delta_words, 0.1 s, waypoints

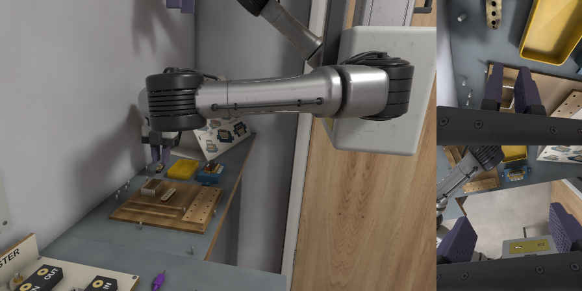R -101 -106 862, 0 100 0, 22 0 98, 94. L -162 313 824, 0 100 0, 98 0 -17, 18. Base. Camera 381, 1 31 95, 100 -3 0

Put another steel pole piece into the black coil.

R down 1 L left 24 down 8 near 5 cw 2 B500500500
